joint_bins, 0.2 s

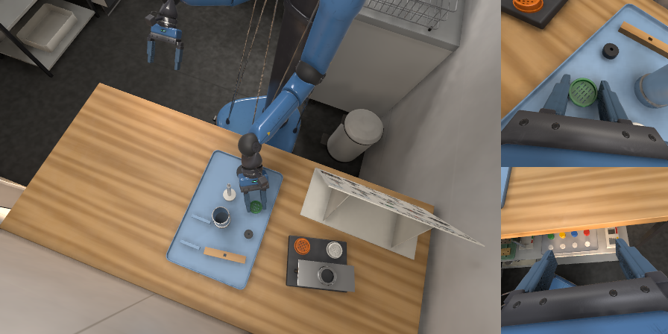R joints 21 -24 125 37 -75 124, 403 -199 963, 58 40 -71, 56 -83 -1, 94. L joints 11 -6 92 -44 -57 -116, 473 422 876, 39 66 -64, 87 -50 0, 45. Torso joints 778. Base. Camera 629 494 1761, -25 -21 -95, -76 65 6

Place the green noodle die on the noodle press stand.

128 128 128 128 128 128 255 128 128 128 128 128 128 94 128 128 128 128
